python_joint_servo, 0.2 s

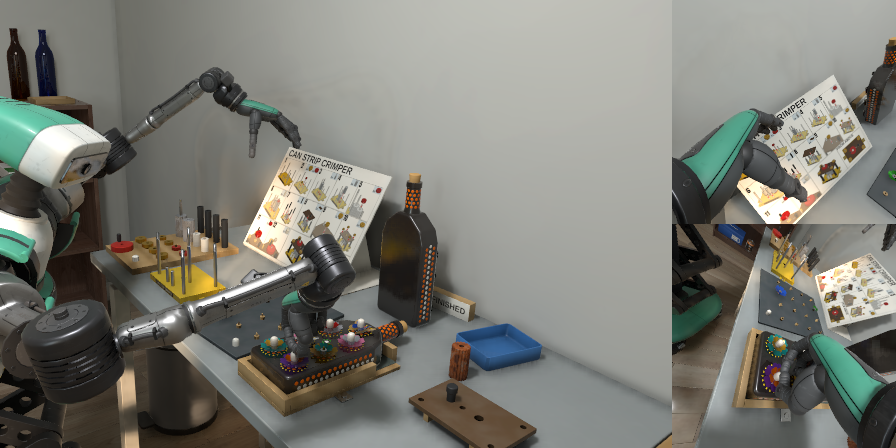R joints 122 64 -87 75 127 -94 -74, 572 -336 73, 1 0 -100, 0 100 0, 0, tips 18 40 105, 21 51 107, 6 44 74, -10 40 65, -21 40 59. L joints 141 55 -81 80 92 -74 35, 665 265 296, 20 -31 -93, -98 -4 -19, 96, tips 15 12 123, 21 -106 124, 4 -106 125, -13 -107 122, -28 -104 102. Torso joints 77. Base. Camera 354 -1146 555, 31 90 -30, 95 -31 4
right.servo_j([2.130, 1.120, -1.517, 1.301, 2.224, -1.635, -1.295])
right.gripper.move(0.000)
right.move_thumb(0.018, 0.040, 0.105)
right.move_index(0.021, 0.051, 0.107)
right.move_middle(0.006, 0.044, 0.074)
right.move_ring(-0.010, 0.040, 0.065)
right.move_little(-0.021, 0.040, 0.059)
left.servo_j([2.458, 0.965, -1.415, 1.402, 1.598, -1.299, 0.619])
left.gripper.move(0.096)
left.move_thumb(0.015, 0.012, 0.123)
left.move_index(0.021, -0.106, 0.124)
left.move_middle(0.004, -0.106, 0.125)
left.move_ring(-0.013, -0.107, 0.122)
left.move_little(-0.028, -0.104, 0.102)
torso.move(0.077)
base.move(0.000, 0.000, 0.000)

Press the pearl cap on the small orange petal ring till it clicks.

right.servo_j([2.107, 1.127, -1.521, 1.308, 2.220, -1.618, -1.307])
right.move_thumb(0.023, 0.067, 0.084)
right.move_index(0.026, 0.026, 0.085)
right.move_middle(0.007, 0.043, 0.071)
right.move_ring(-0.010, 0.040, 0.063)
right.move_little(-0.021, 0.040, 0.056)
left.servo_j([2.458, 0.959, -1.416, 1.396, 1.597, -1.298, 0.618])
